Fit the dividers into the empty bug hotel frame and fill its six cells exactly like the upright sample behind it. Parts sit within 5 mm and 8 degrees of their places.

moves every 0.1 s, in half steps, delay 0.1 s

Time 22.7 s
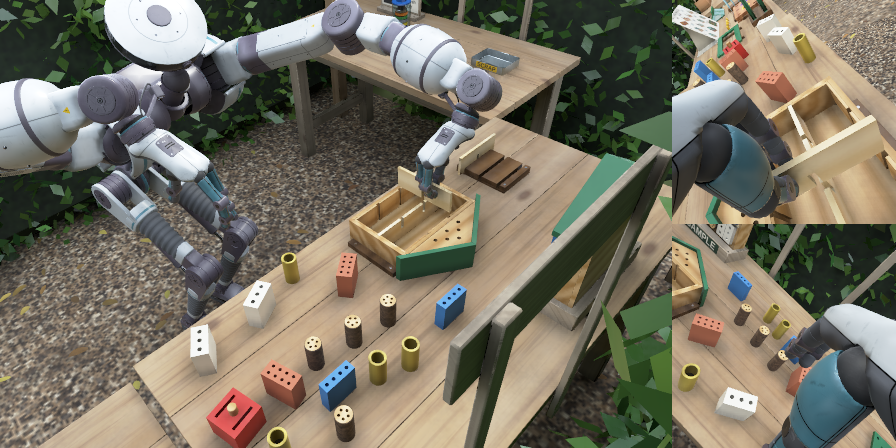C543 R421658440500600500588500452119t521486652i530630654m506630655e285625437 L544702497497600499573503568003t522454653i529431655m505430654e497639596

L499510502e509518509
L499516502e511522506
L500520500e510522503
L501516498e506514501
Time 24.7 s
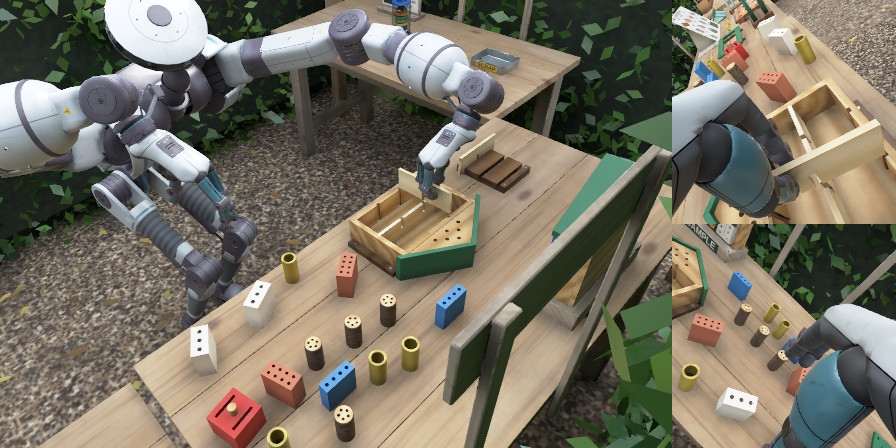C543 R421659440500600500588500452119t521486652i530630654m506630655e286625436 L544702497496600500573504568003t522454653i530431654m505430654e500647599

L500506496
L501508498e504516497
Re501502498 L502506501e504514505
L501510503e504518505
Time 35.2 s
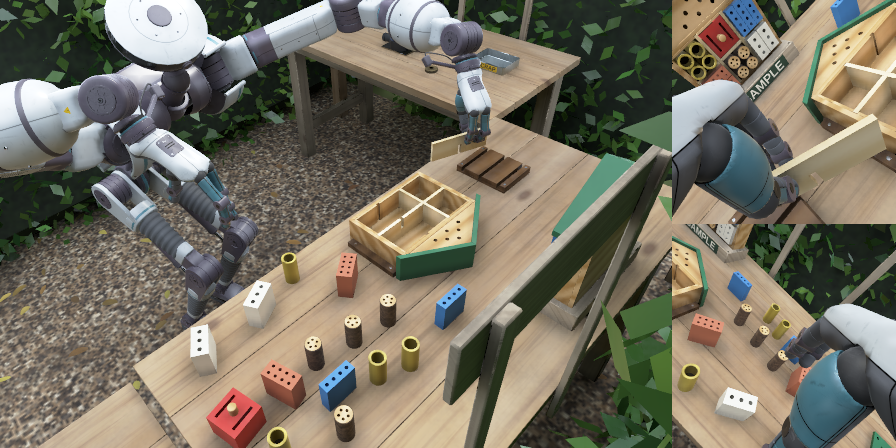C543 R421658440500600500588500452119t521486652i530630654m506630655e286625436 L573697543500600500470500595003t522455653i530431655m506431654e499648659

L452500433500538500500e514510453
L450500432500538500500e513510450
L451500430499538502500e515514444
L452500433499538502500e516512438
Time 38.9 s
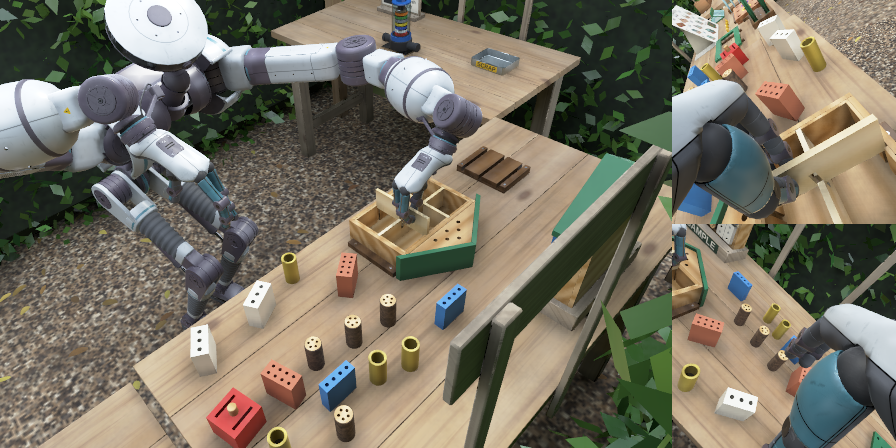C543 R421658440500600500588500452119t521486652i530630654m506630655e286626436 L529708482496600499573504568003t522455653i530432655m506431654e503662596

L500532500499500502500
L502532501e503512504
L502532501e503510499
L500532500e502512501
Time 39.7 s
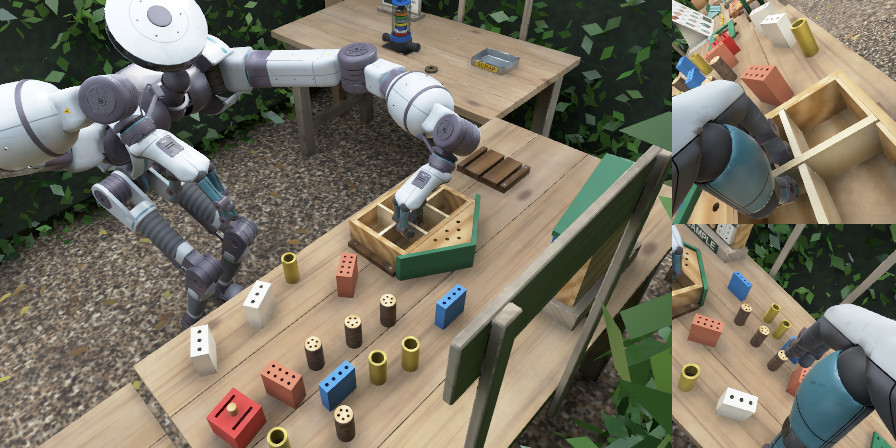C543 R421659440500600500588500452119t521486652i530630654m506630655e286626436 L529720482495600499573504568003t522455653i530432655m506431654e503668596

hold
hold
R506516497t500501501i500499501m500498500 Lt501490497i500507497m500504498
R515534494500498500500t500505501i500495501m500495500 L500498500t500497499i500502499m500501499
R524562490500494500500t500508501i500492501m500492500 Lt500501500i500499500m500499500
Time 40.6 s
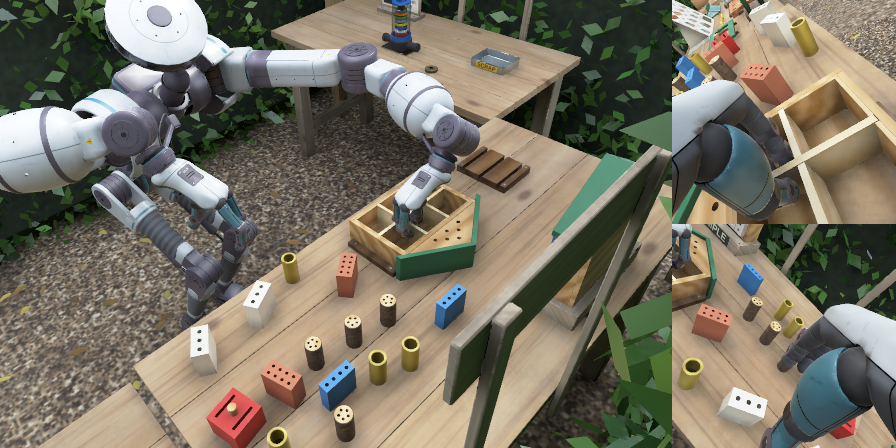C543 R428676437499600500591501458099t521498655i530616656m506618654e290630432 L529720482495600499573504568007t522457653i530430655m506429654e503668596

R540602485501486498500t500502498i500493499m500490500 L500466500t500501500i500499500m500498500
R538600484499488497500t500505499i500491500m500490500 L501442503t500504500i500494500m500495500e496470498
R535592485499490497500t500508500i500490500m500489500 L507424508t500507500i500492500m500492500e495460502
R526568489500492500500t500510500i500490500m500489500 L520426529500492500500t500511500i500489500m500490500e501462523
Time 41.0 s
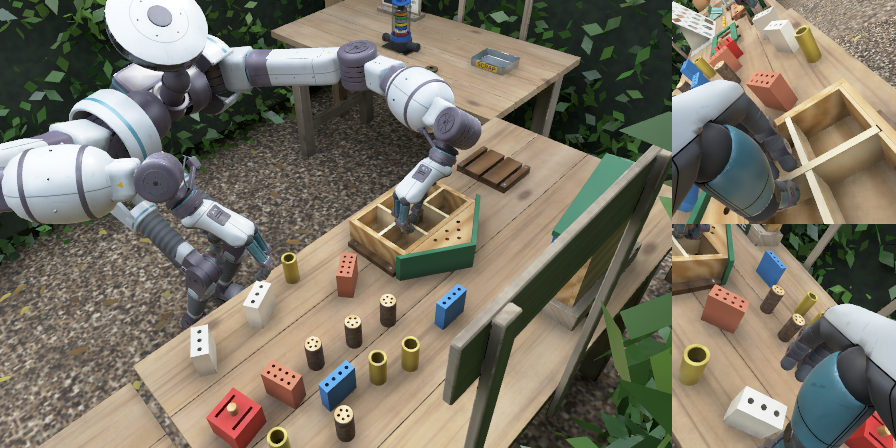C543 R436697433499600500594501466082t522504653i530609655m506605654e298632428 L529713482495600499573504568012t521459653i530427655m506426654e503665596

R517546493t500511500i500489500m500495500 L537442554500484500500t500512500i500489500m500489500e507472554
R510520499t500510500i500490500m500495500 L550458571500474500500t500512500i500489500m500489500e510478578
R504506502499500497500t500510500i500495500 L554470577500466500500t500510500i500490500m500490500e510482590
Rt500499500i500499500m500499500 L554476577500462500500t500505500e508482591
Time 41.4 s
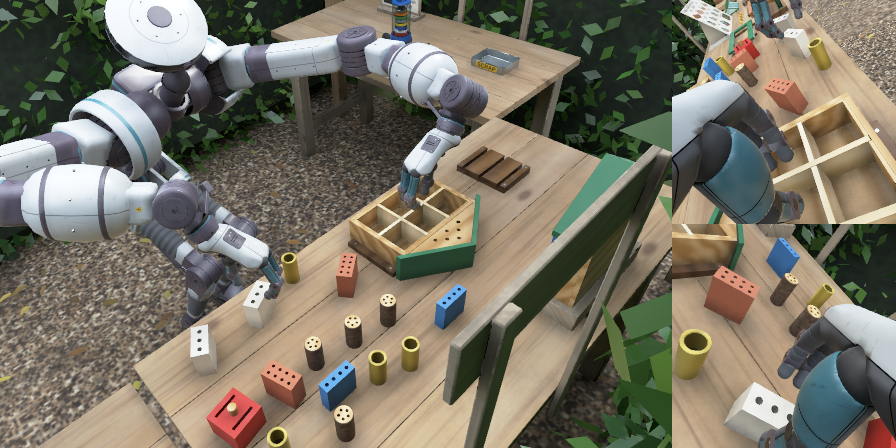C543 R440708431499600500595501470058t522517653i530595655m506595655e304633426 L536700492496600499565504576039t521472653i530413655m506413654e504658606

Rt500505499i500495499m500497499 L553476574498462499500e503482591
Rt500501500i500498500m500499500 L553480574501462498500e498486588
Rt500505500 L553482574501462498500e497486580
Rt500505500i500497500m500498500 L554478573500464500500e491480575
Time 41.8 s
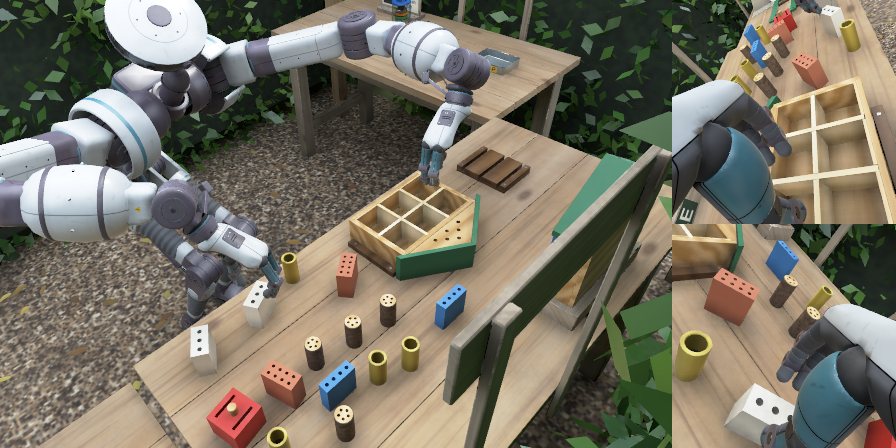C543 R440708431500600500595500470049t522522653i530591654m506592654e303633426 L547696508497600498541503591050t521477653i530406655m506407654e505655625

Rt500501500i500501500m499500500 L553478574500464500500e489478571
Rt499500500i500501500m500501500 L553476574501462498500
Rt500499500m500501500 L551478573501462498500
L553476574501462498500
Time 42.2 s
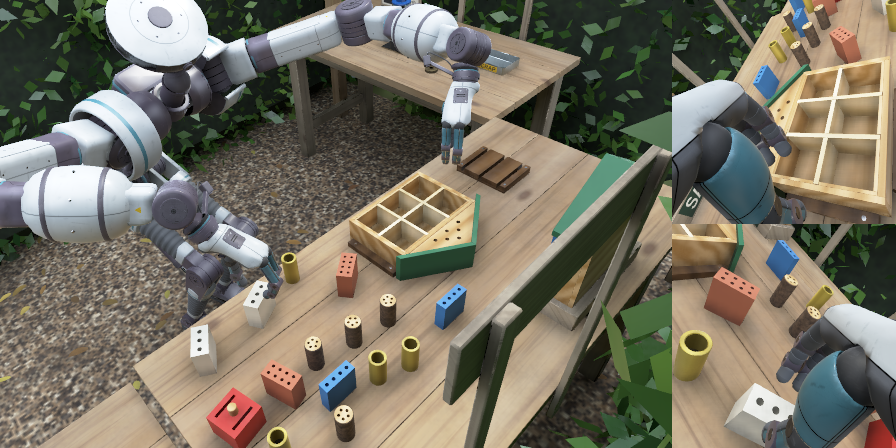C543 R440708431500600500595500470047t521524653i530591655m505591654e303634426 L559691524498600498515502599050t521477653i530406655m506407654e503651640

L553480574501462498500e483478557
L553478574501462498500
L551476573501462498500
L553480574503462499500
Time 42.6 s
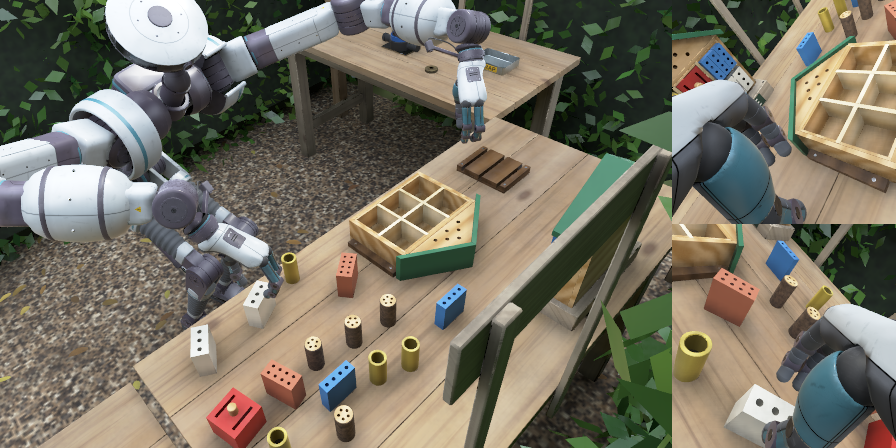C543 R441708431500600500595500470047t521524653i530591655m506592654e303633426 L571686539499600498486502599050t521477653i530406655m506407654e500647653

L554480573503464499500e482482538
L552478572501464498500e484480534
L553476574501462498500e482480533
L552478576502462501500e488494526
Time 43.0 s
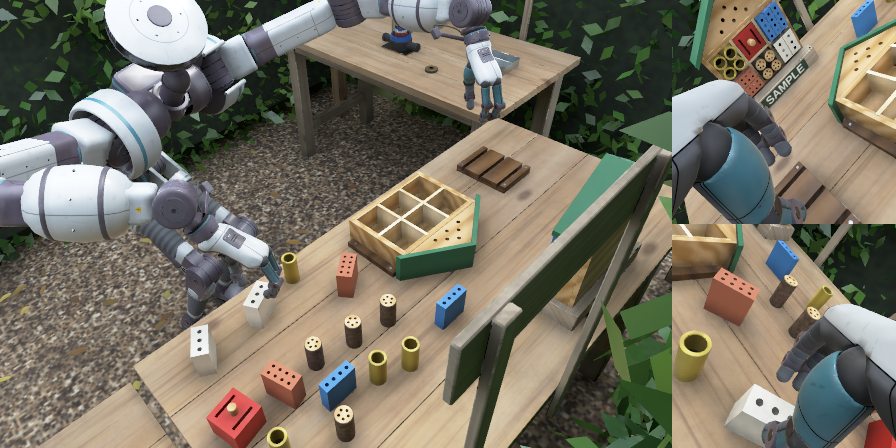C543 R441708431500600500595500470047t521524653i530591655m506592654e303633426 L582682555500600499460501591050t521477653i530406655m506407654e497644661

L553478574503464499500e493504521
L554482573503468499500e497506514
L552480572501474498500e497498510
L542484557501484498500e494494506
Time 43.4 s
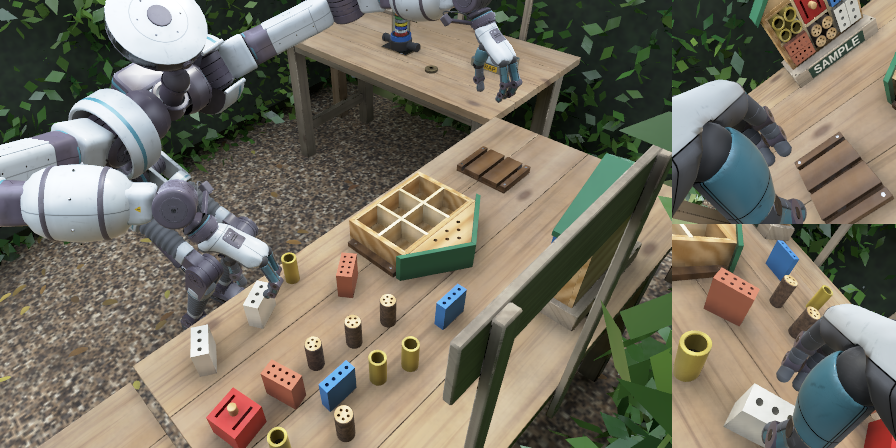C543 R441708431500600500595500470047t521524653i530591655m506592654e303633426 L594677571500600499437500577050t521477653i530406655m506407654e495644665

L526488539
L513494518
hold
hold
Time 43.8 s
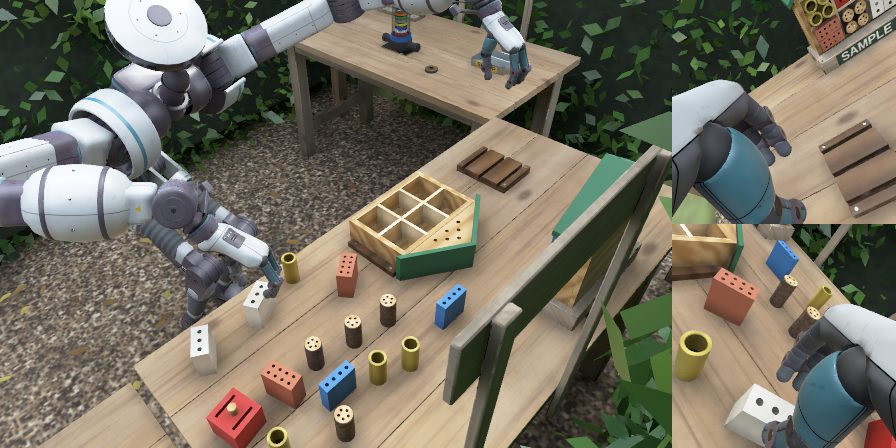C543 R441708431500600500595500470047t521524653i530591655m506592654e303633426 L600674580500600499431500573050t521477653i530406655m506407654e495643666

hold
R500516500
R500534500
R500544500
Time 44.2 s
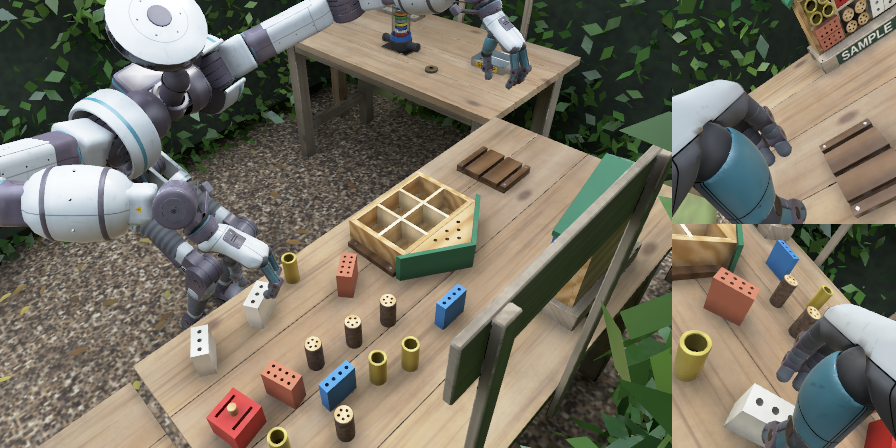C543 R441710431500600500595500470047t521524653i530591655m506592654e304634425 L601674580500600500432500573050t521477653i530406655m506407654e495643666

R500538500t500502500i500498500m500499500
R498526499t500505500i500495500m500495500
R498512499
Rt500504500i500495500m500495500
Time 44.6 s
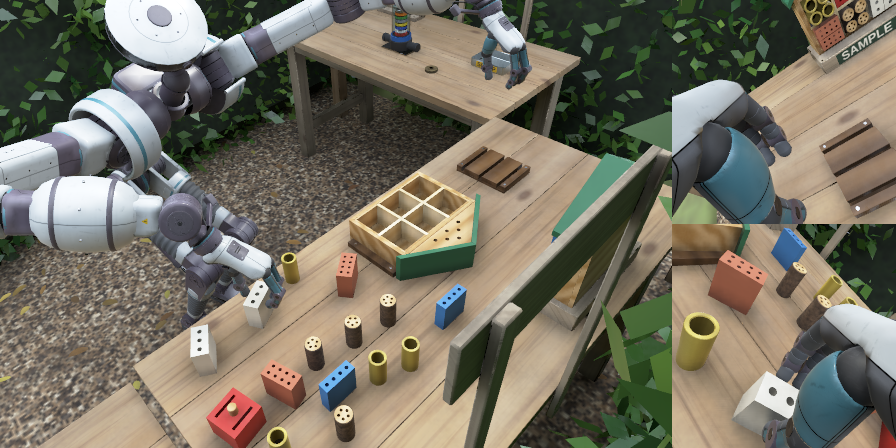C543 R441717431500600500595500470044t522526653i530589655m506590654e305635424 L601674580500600500432500573050t521477653i530406655m506407654e495643666

Rt500504500i500495500m500495500
Ri500495500m500495500
Rt499500500i501500500m500495500
R500502500t500504499i500497499m500499499
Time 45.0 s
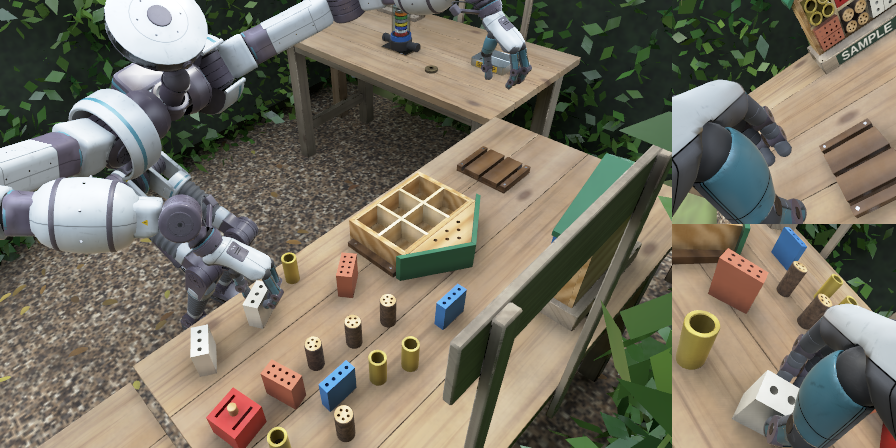C543 R440717431500600500595500470034t522530653i530584655m506584655e305635424 L601674580500600500432500573050t521477653i530406655m506407654e495643666

Rt501514497i500492498m500498499
Rt502523494i500486496m500495498
R500498500t502523494i500485496m500493498
R500484500i499484496m500492498
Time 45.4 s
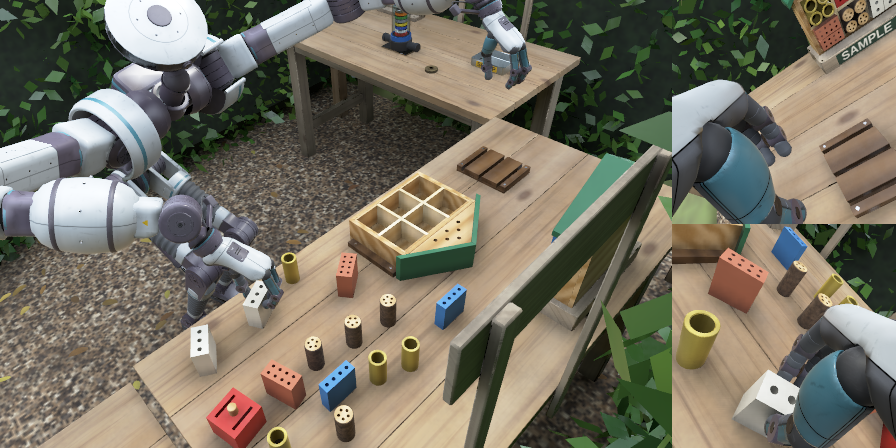C543 R440718431500600500595500470031t522532653i530583654m506584654e305635424 L601674580500600500432500573050t521477653i530406655m506407654e495643666

R500464500t502522494
R500434500
R502412501m501493497
R510406507
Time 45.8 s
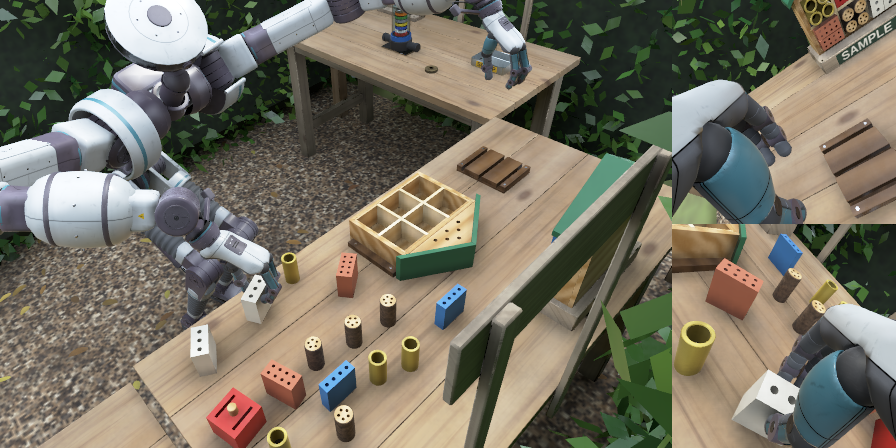C543 R440710431500600500595500470031t522532653i529582655m505583654e303634425 L601674580500600500432500573050t521477653i530406655m506407654e495643666

R520416518500496500500
R540438535500486500500
R563460552500476500500
R576484564502468501500
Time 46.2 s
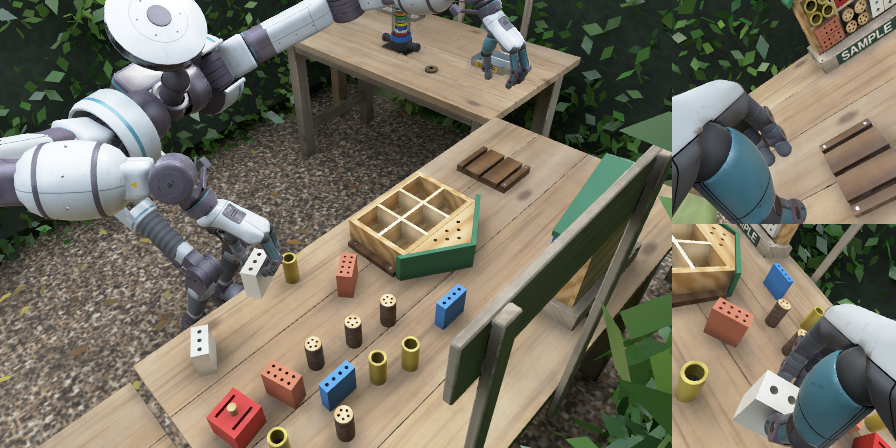C543 R445693435500600500597500474031t522532653i529582655m506583654e306625429 L600674580500600500432500573050t521477653i530406655m506407654e495643666

R581496569502464501500
R581500569500462500500
R579500568501462498500
R579502568501462498500
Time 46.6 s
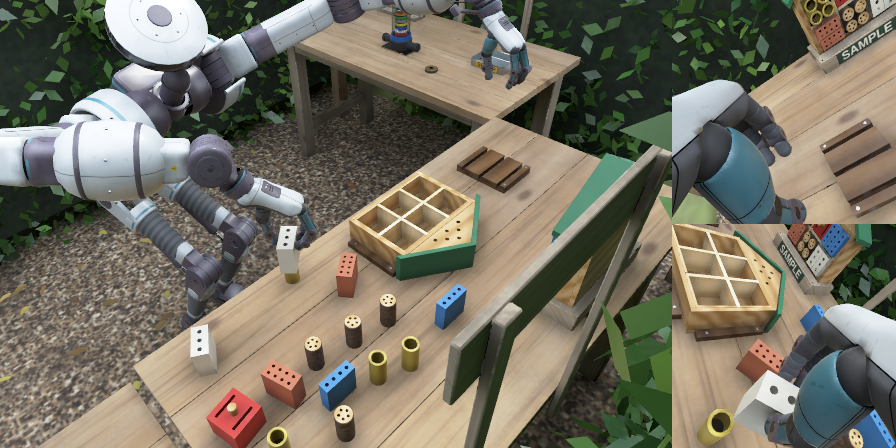C543 R464690451499600499600501503031t522532653i529582655m506583654e330616429 L601674580500600500432500573050t521477653i530406655m506407654e495643666

R579502568501462498500
R581502569503462499500
R579502568503462499500
R580502566501462498500
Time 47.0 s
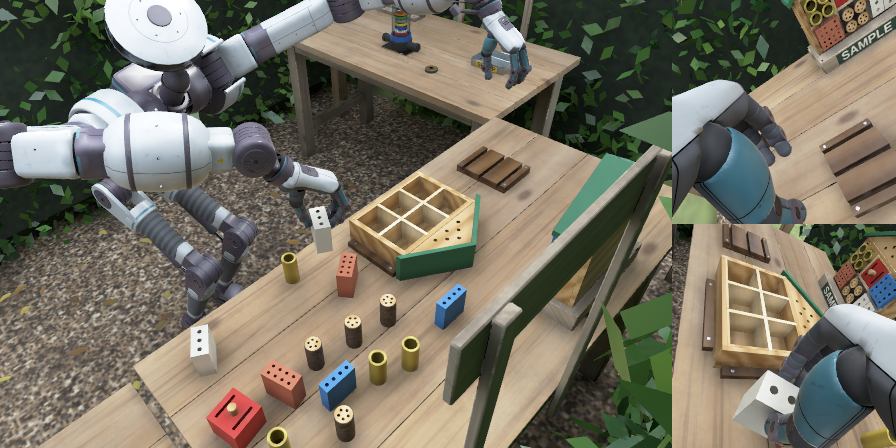C543 R478690464499600500596501527031t522532653i529582655m506583654e346616429 L601674580500600500432500573050t521477653i530406655m506407654e495643666

R580502566501462498500
R579502568501462498500
R579502568503464499500
R577504567503468499500e601546516
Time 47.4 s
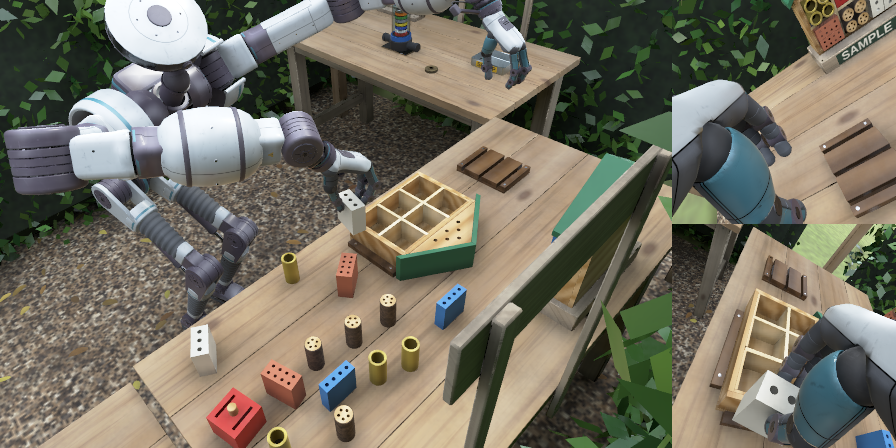C543 R496691478499600499585501553031t522532653i529582655m506583654e368621431 L601674580500600500432500573050t521477653i530406655m506407654e495643666

R571508562501474498500e592552516
R553510545501484498500e568540514
R534506530e542522511
R515500515e517514502
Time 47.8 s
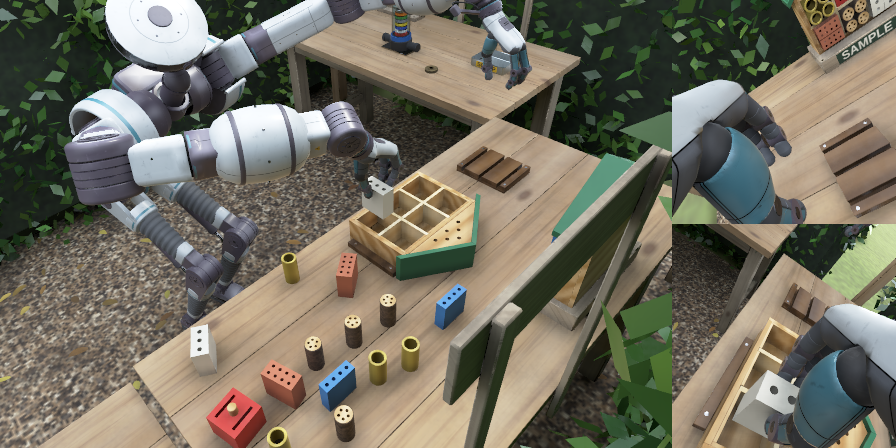C543 R511692491499600500573501568031t522532653i529582655m506583654e388630435 L601675580500600500432500573050t521477653i530406655m506407654e495643666

R504500505e503506499
hold
hold
R501510498
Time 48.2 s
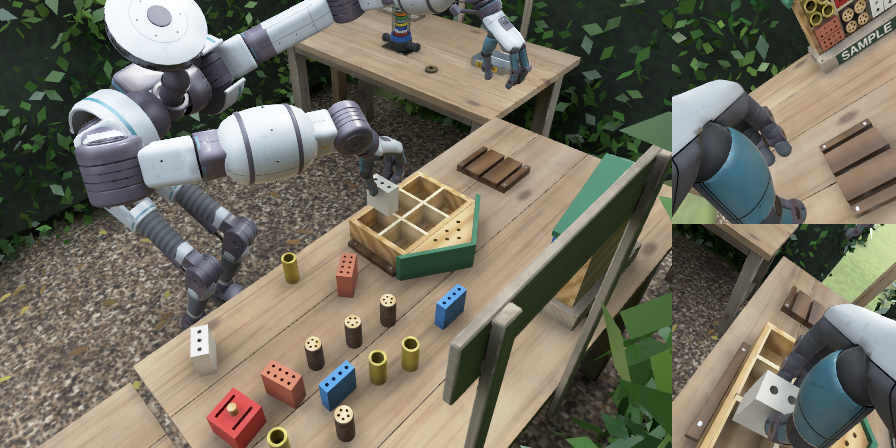C543 R513692492500600500573500568031t522532653i529582655m506583654e390632435 L600674580500600500432500573050t521477653i530406655m506407654e495643666

R499520497503498499500
R499526497
R501524498
R500526500
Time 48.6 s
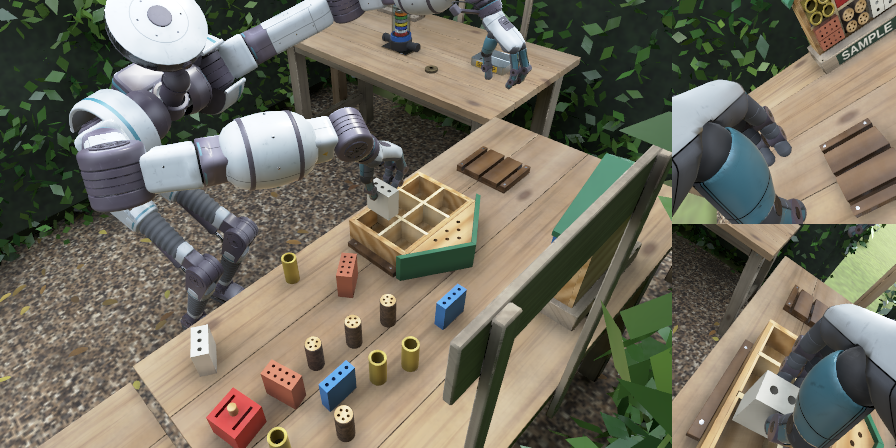C543 R513696492500600502572499569031t522532653i529582655m506583654e390634434 L601674580500600500432500573050t521477653i530406655m506407654e495643666

R499532502
R499536502
R502538501
R502542501
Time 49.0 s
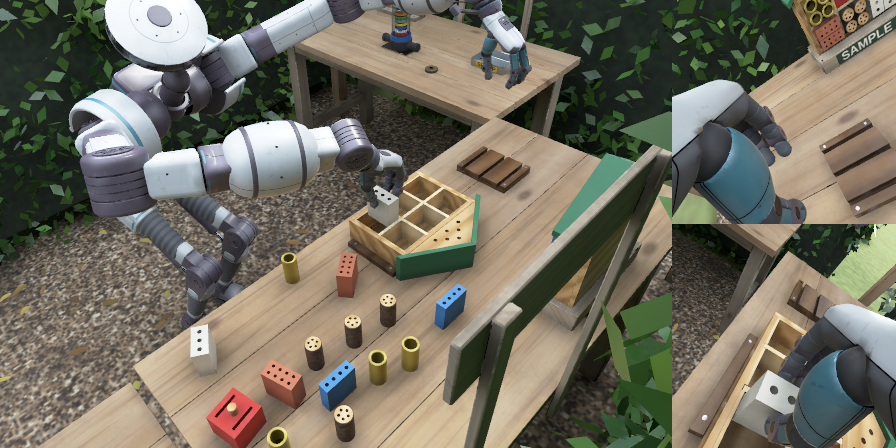C543 R513703492500600502572499569031t522532653i529582655m506583654e391637434 L601674580500600500432500573050t521477653i530406655m506407654e495643666

R501544503
R501534503
R502518501
hold
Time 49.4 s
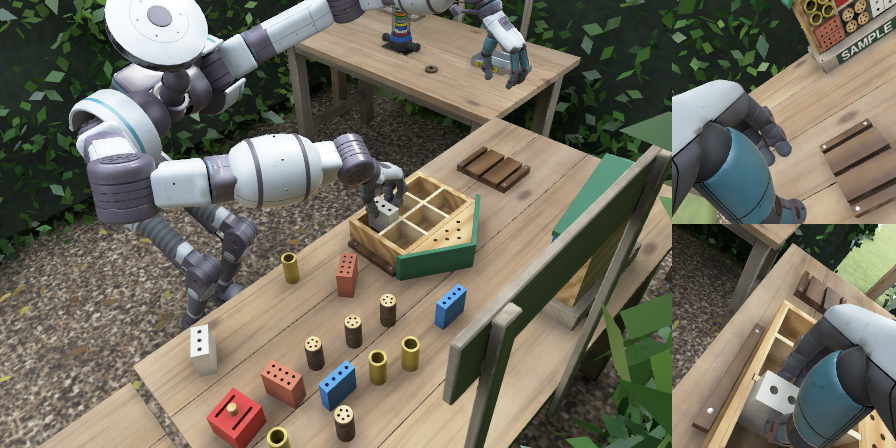C543 R513711493500600502572499569031t522532653i529582655m506583654e392640433 L601674580500600500432500573050t521477653i530406655m506407654e495643666

R500502500
R500500500
hold
Rt501517496i500489497m500495498
R500498500t500506499i500496499m500498499
Rt500499500i500501500m500501500
R500498500
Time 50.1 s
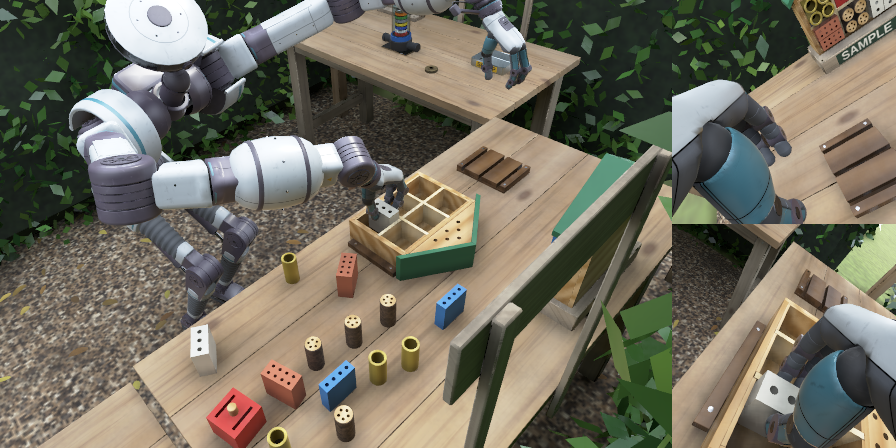C543 R513712493500600502572499569031t521531653i530583655m506583654e392641433 L601674580500600500432500573050t521477653i530406655m506407654e495643666

R500498500i500501500m500501500
Rt500499500m500501500
R500496500t500497500i500503500m500503500
R500484500t500495500i500507500m500505500
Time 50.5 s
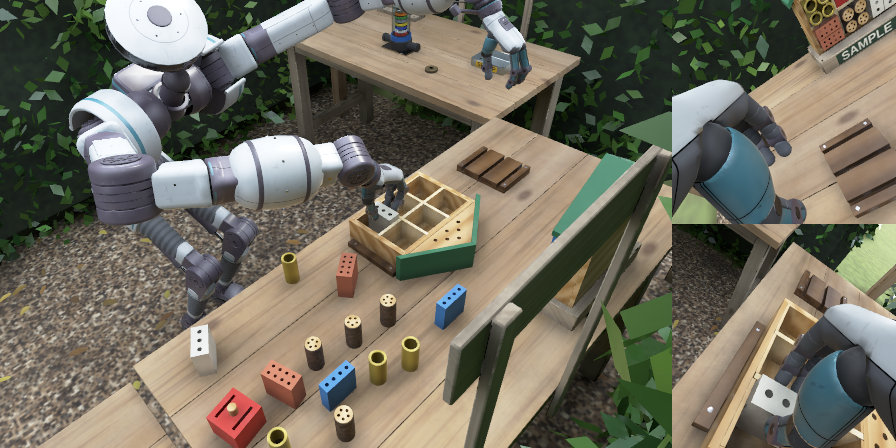C543 R513712493500600502572499569036t521529653i530585655m506585654e392641433 L601674580500600500432500573050t521477653i530406655m506407654e495643666

R498470499t500499500i500502500m500501500
R488462489t500497500i500503500m500503500
R474462477499502502500i500502500m500503500
R453474456500504500500
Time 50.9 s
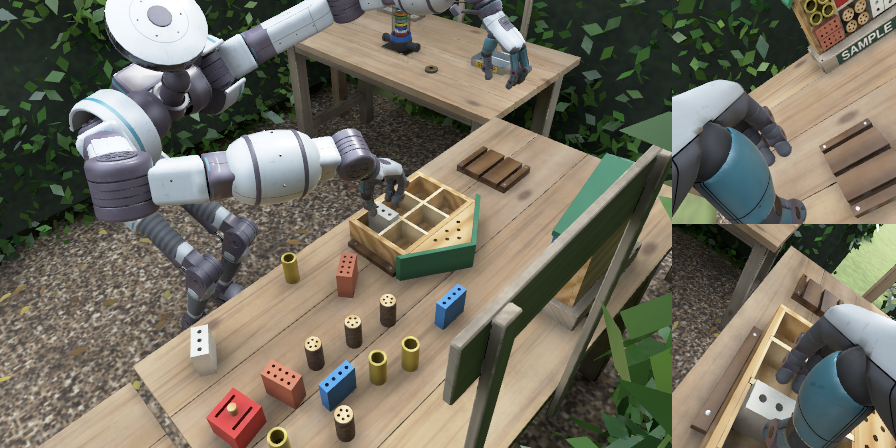C543 R512706491500600501572499569043t521526653i530590655m506589654e389638432 L601674580500600500432500573050t521477653i530406655m506407654e495643666

R433490439500506500500
R422500426500510500500
R420500425499512502500
R419500426499514502500
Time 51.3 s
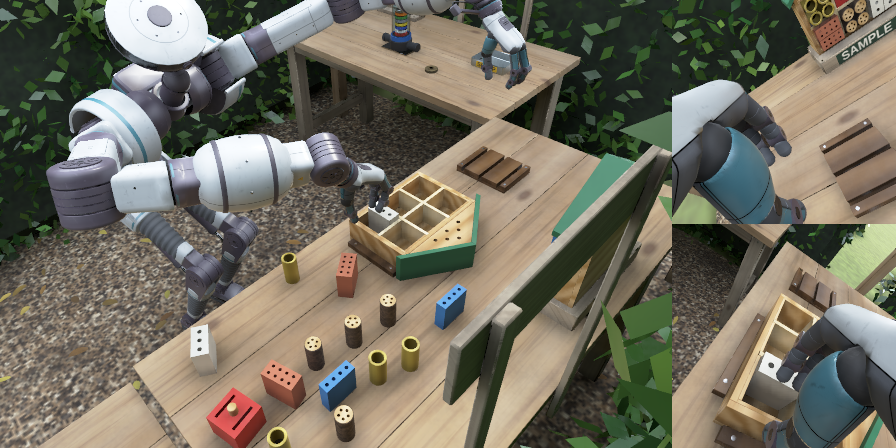C543 R500703480501600501576499565047t521524653i530591655m506591654e375638426 L601674580500600500432500573050t521477653i530406655m506407654e495643666

R419500426499514502500
R419500426499512502500
R420500425499512502500
R419502426500514500500
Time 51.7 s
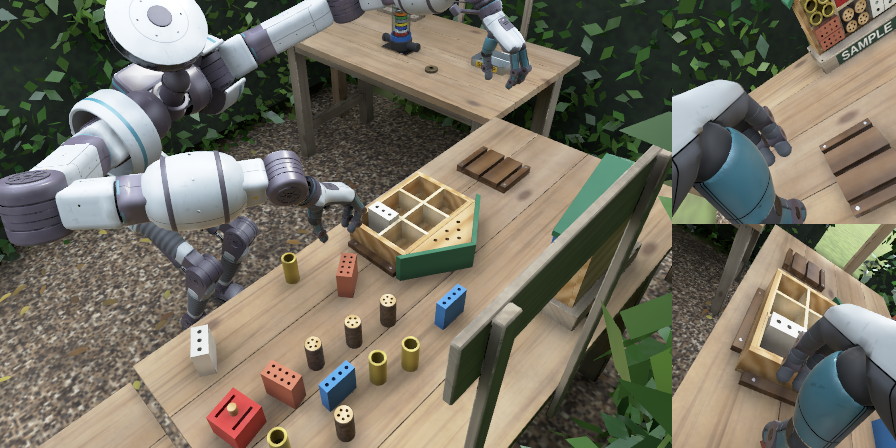C543 R480703463501600500582499557047t521524653i530591655m506591654e348640419 L601674580500600500432500573050t521477653i530406655m506407654e495643666

R420500425500514500500
R420500425499512502500
R419500426501512503500
R421500427499514502500
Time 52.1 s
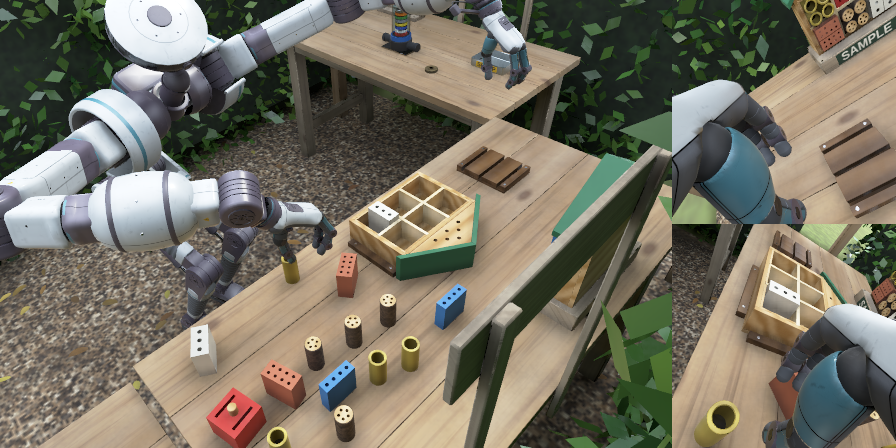C543 R465704449501600501587499549047t521524653i530591655m506591654e332645417 L601674580500600500432500573050t521477653i530406655m506407654e495643666

R420500425499514502500
R420500425499514502500
R420500425499514502500
R420502425499512502500
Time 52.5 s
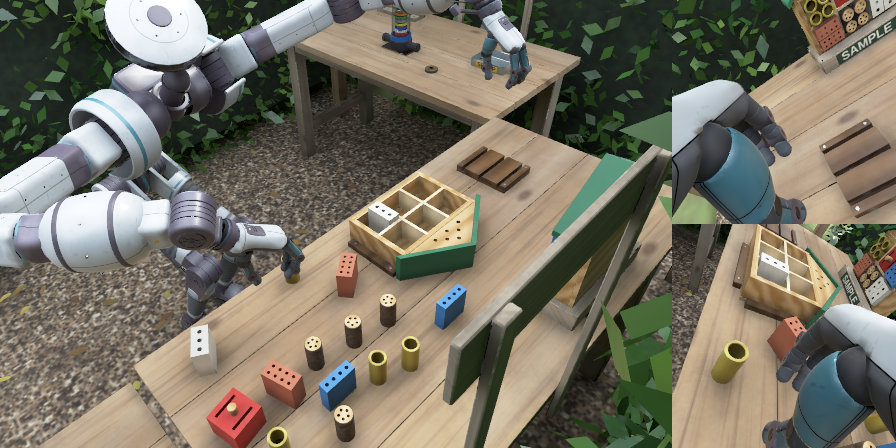C543 R447704433501600501592499540047t521524653i530591655m506591654e312654417 L601674580500600500432500573050t521477653i530406655m506407654e495643666

R419502426499512502500
R420502425499514502500
R420504425499514502500
R425510429499510502500
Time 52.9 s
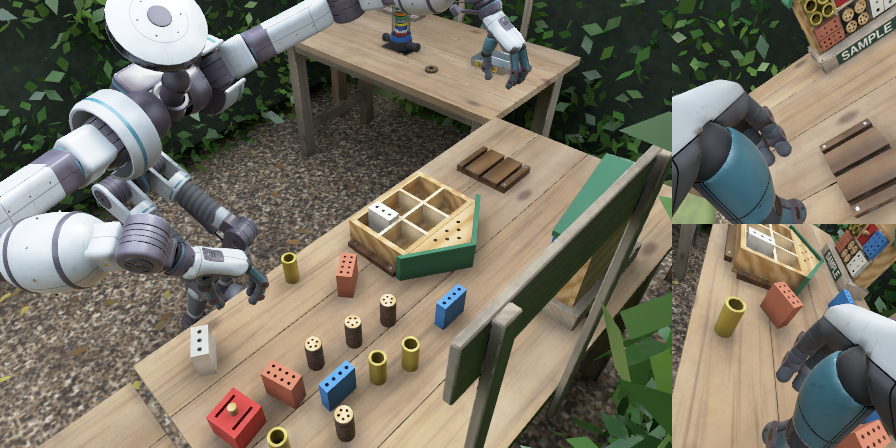C543 R428704416501600501595499530047t521524653i530591655m506591654e292669421 L601674580500600500432500573050t521477653i530406655m506407654e495643666

R432514436499508502500
R447512451
R465508467
R485504485
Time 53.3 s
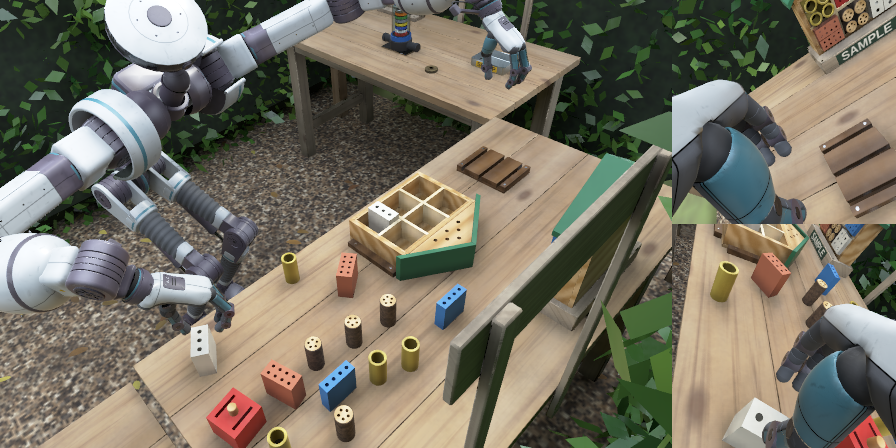C543 R416707404501600501597499525047t521524653i530591655m506591654e285676424 L600674580500600500432500573050t521477653i530406655m506407654e495643666

R496502495
hold
hold
R503518499499502502500
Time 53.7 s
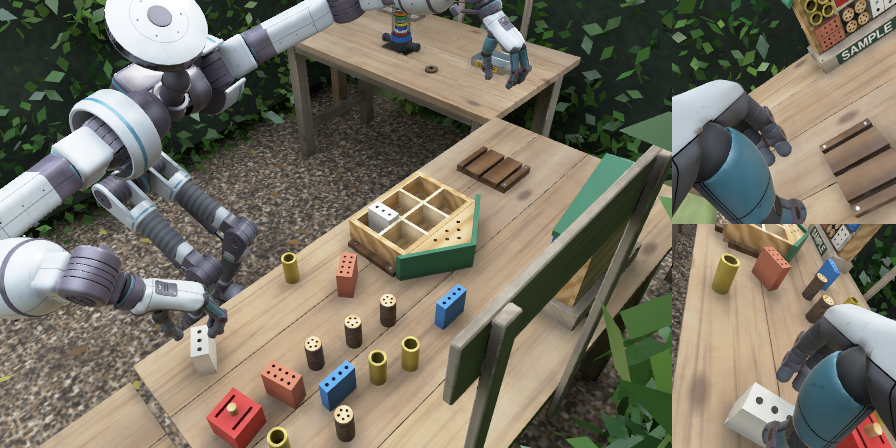C543 R413707402501600500597499525047t521524653i530591655m506591654e284677424 L601674580500600500432500573050t521477653i530406655m506407654e495643666

R503536499500504500500
R502546501500506500500
R502542501t500502500i500497500m500498500
R501528503500502500500t500506500i500494500m500495500
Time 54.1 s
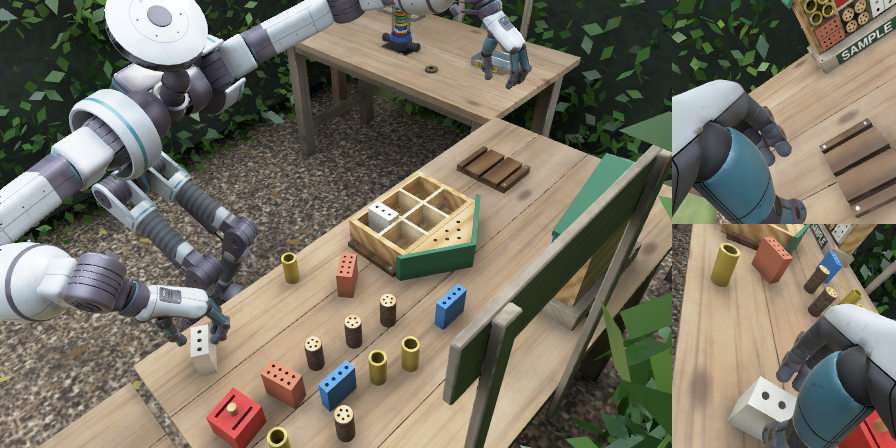C543 R414714402500600500597500523047t521524653i530591655m506591654e283679425 L601674580500600500432500573050t521477653i530406655m506407654e495643666

R500512500i500494500
Ri500494500m500495500
Rt500504500i500494500m500495500
R500500500i500498500m500495500
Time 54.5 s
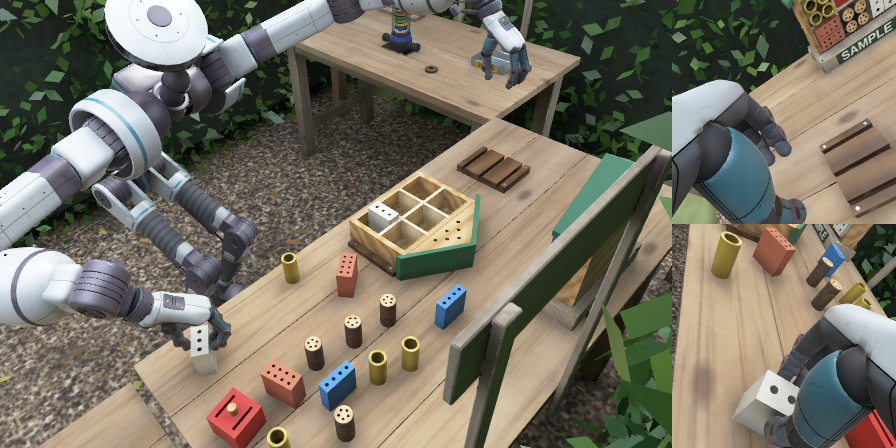C543 R414717403500600500598500522036t521530653i530585655m506586654e283680425 L601674580500600500432500573050t521477653i530406655m506407654e495643666

Rt500499500m500499500
R500502500t501508498i500493498m500498499
Rt502517496i500487496m500496498
Rt502524493i500483495m500493497
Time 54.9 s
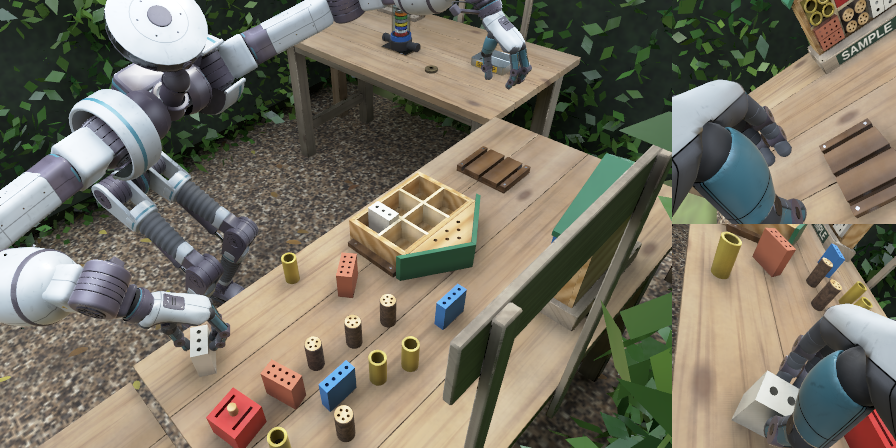C543 R414717403500600500598500522033t521530653i530583655m506584655e283680425 L601674580500600500432500573050t521477653i530406655m506407654e495643666

R500498500t502523494
R500484500t502523494
R500464500
R500434500
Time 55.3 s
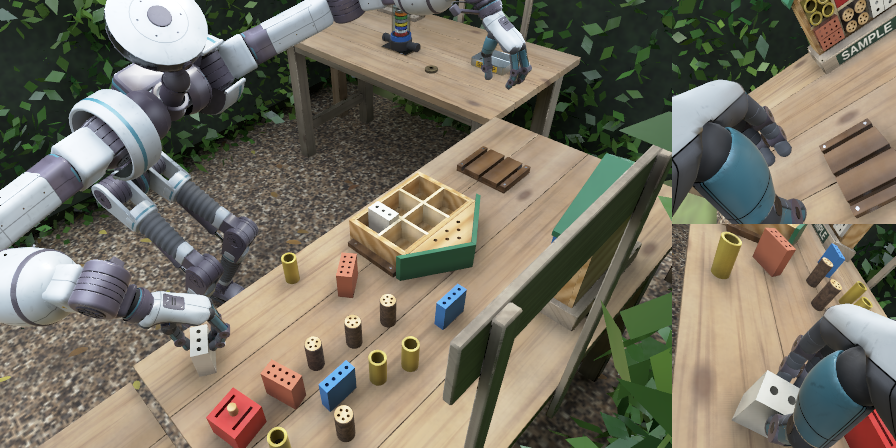C543 R414717402500600500598500522031t521531653i530582654m506583654e283679425 L601674580500600500432500573050t521477653i530406655m506407654e495643666

R504412502
R509406509
R520416518
R542438539500496500500
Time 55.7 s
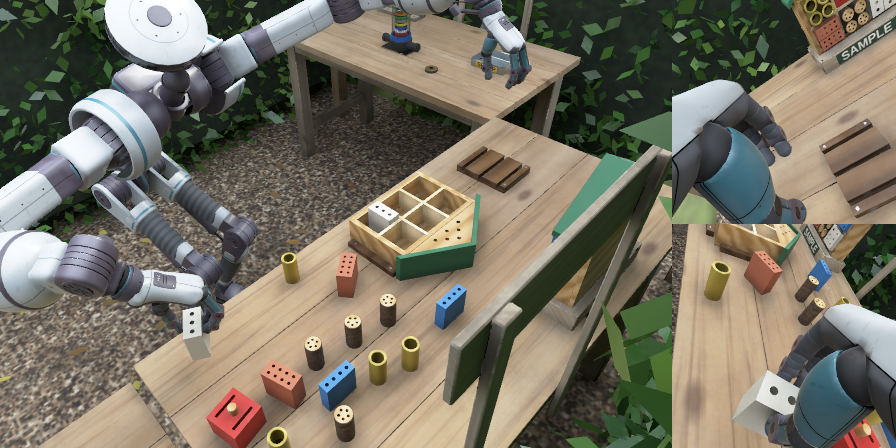C543 R415700403501600500598499522031t521531653i530582654m506583654e285675424 L601674580500600500432500573050t521477653i530406655m506407654e495643666

R564462558500492500500e548448483
R578482570500488500500e557448483
R582496575502484501500
R583500577500484500500
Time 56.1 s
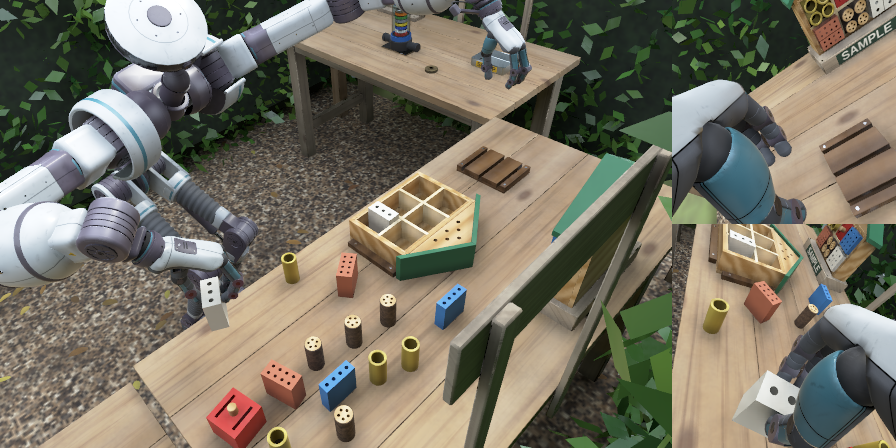C543 R427691414500600500596500527031t521531653i530582654m506583654e295664420 L601674580500600500432500573050t521477653i530406655m506407654e495643666

R583500577501484498500
R583500577501484498500
R581500576501484498500e581454494
R581500576501484498500e584460496
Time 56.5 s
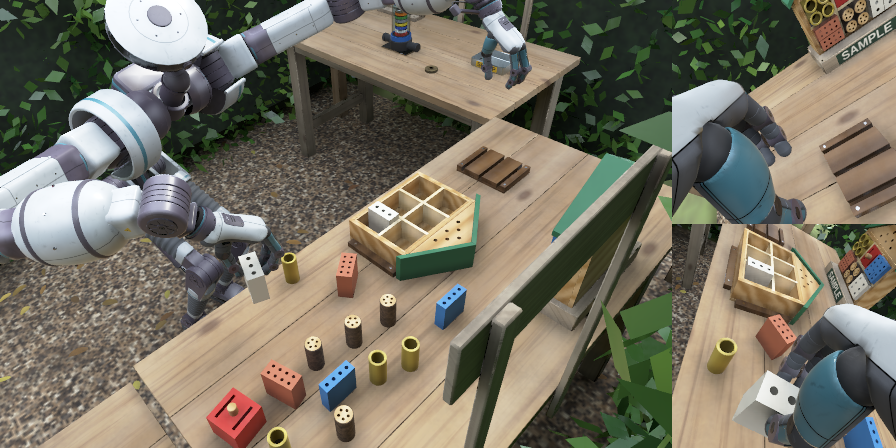C543 R447691432499600500592501540031t521531653i530582654m506583654e315649418 L601674580500600500432500573050t521477653i530406655m506407654e495643666

R582500575501484498500
R583500577501486498500
R583500577501486498500
R582500575499484497500
